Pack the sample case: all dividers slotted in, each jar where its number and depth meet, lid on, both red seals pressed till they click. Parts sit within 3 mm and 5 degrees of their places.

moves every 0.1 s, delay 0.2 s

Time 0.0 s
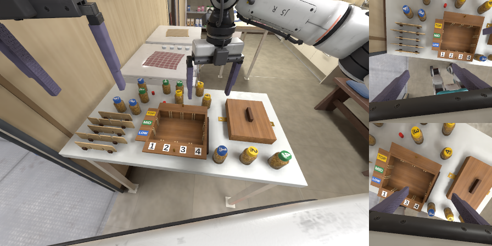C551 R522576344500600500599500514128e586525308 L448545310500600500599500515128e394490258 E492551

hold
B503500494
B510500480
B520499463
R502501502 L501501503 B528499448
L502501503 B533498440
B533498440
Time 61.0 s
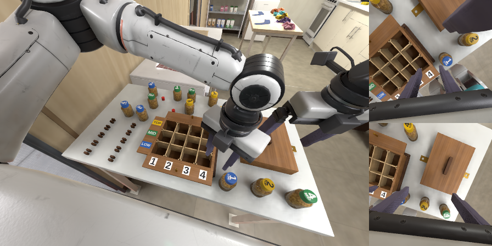C551 R570583298501599511600500495128e625511241 L529597287499600500567501426051e464516314 E515551

L511513492500505499500
hold
L501502499
L500500500
hold
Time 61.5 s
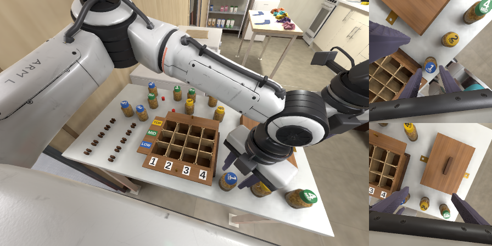C551 R570583298501599511600500495128e625511241 L537603280499600501558501418051e472519311 E515551

L500505501
L500515500499501499500e500505501
L500519500
L500517500
L500511500
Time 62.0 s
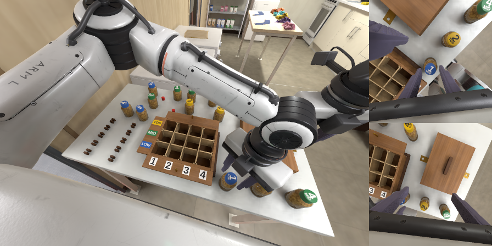C551 R570583298501599511600500495128e625511241 L537607280500600500557500418051e472520312 E515551

L500505500
hold
hold
L500500500500500500479
hold
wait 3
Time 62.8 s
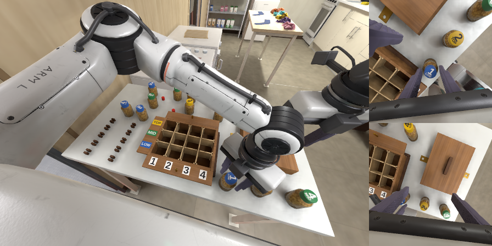C551 R570583298501599511600500495128e625511241 L537611280500600500557500418051e472523312 E515551

hold
L500497500
L500486500
L498473501
L493460503
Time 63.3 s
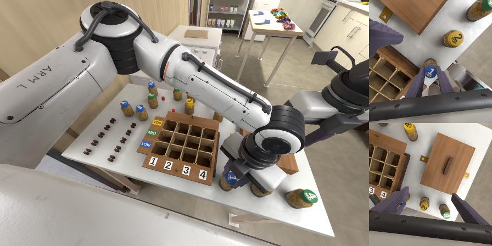C551 R570583298501599511600500495128e625511241 L537608280500600500557500418034e472521312 E515551

L486455507
L474465513e468480505
L463479518
L455491521
L451497523
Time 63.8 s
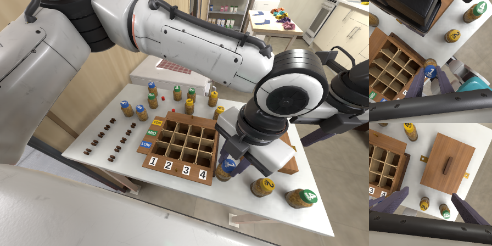C551 R570583298501599511600500495128e625511241 L527590285501600500557499418034e457512314 E515551

L451500524
L451501523e445502499
L450501523e444503495
L450501524e444506491
L451502524
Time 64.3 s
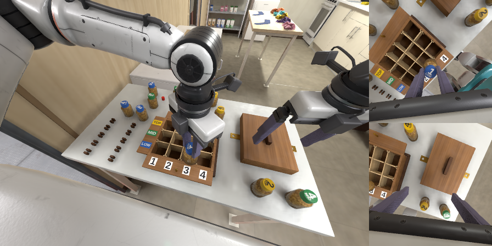C551 R570583298501599511600500495128e625512241 L500590298501600499557499418034e426514315 E515551

L453502523
L462502518
L473503513
L486503507
hold
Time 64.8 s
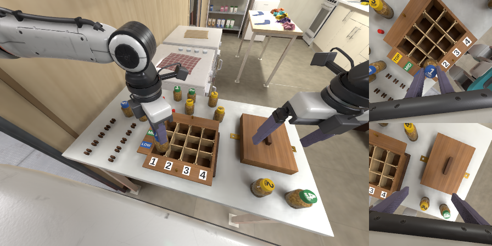C551 R570584298501599511600500495128e625512241 L478591309501600499557499418034e402520308 E515551

hold
hold
L501504500501499499500
L501510500
L501514500
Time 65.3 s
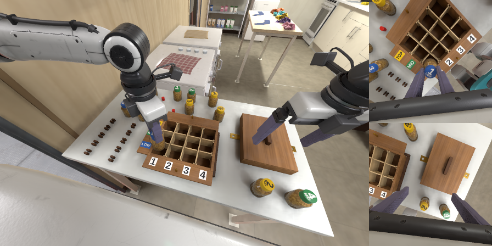C551 R570584298501599511600500495128e625512241 L477593309501600500557500418034e401521308 E515551

L501515500
L500517499e501504501
L500519499
L501520500
L500520501
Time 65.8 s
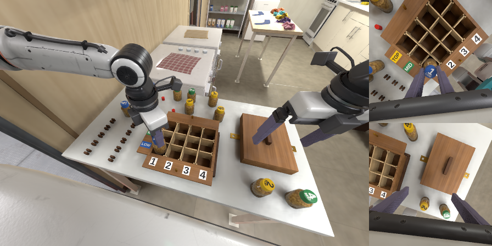C551 R570583298501599511600500495128e625511241 L477601309501600500558500418034e402523309 E515551

L500516500
L500510500
L500505500
hold
hold
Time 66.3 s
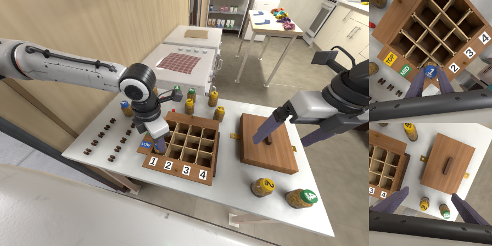C551 R570583298501599511600500495128e625511241 L477608309501600500558500418034e403527309 E515551

hold
L500500500500500500517
hold
hold
hold
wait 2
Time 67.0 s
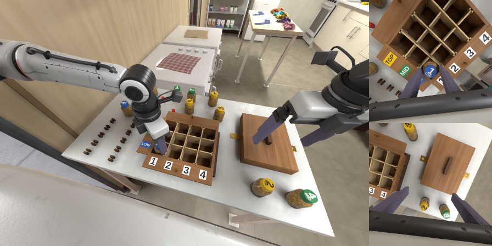C551 R570583298501599511600500495128e625511241 L477609309501600500558500418051e403527310 E515551

L500494500
L501484501
L505479509501499499500
L511480523502497499500
L517485534502497498500e514493506
L521491542502497497500e518495508
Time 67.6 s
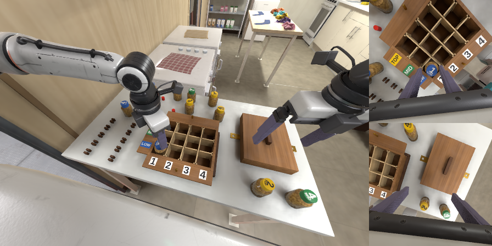C551 R570583299501599511600500495128e625511241 L478602312502600501559500419051e402525309 E515551

L522496545502497497500e519499509
L522500546502496497500e522502510
L522501546503496497500e524503510
L522501546503497497500e524503509
L523501546503497497500
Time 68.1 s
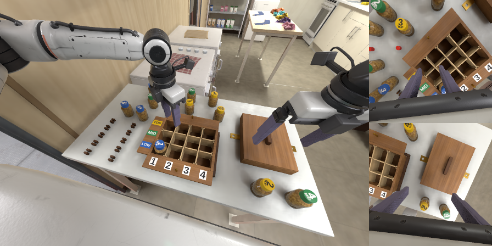C551 R570583298501599511600500495128e625512241 L490599335506600504564500423051e412524313 E515551

L523502547504496497500
L523503546504496497500
L522504545503497497500
L519506539503497498500
L514508529503497498500e522505503
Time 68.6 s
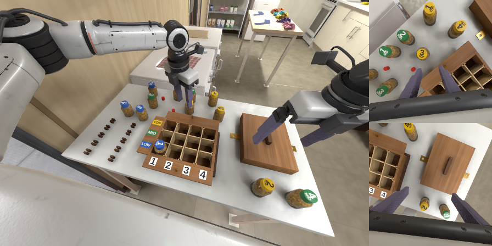C551 R570583298501599511600500495128e625511241 L502600360510599509569500427051e427526318 E515551

L508507518
L503504508
hold
L500500500
hold
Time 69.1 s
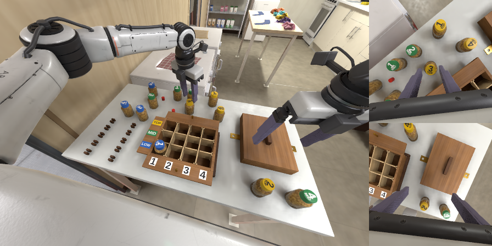C551 R570583298501599511600500495128e625511241 L507603371512598512571500430051e437530320 E515551

L499505500
L499515500
L499520499
L500518499
L500511500
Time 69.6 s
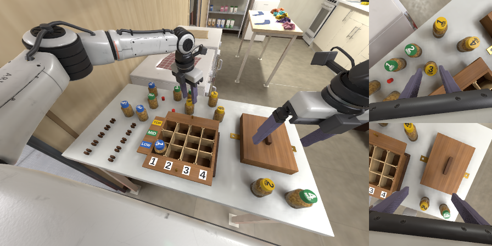C551 R570583298501599511600500495128e625511241 L507607371512598512571500430051e437531320 E515551

L500505500
hold
hold
L500500500500500500480
hold
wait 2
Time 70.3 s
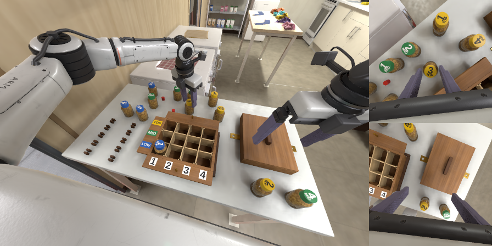C551 R570583298501599511600500495128e625511241 L507611371512598512571500430051e437534320 E515551

hold
hold
L500497500
L500486500500500500496
L500472499
L501460493e497477498
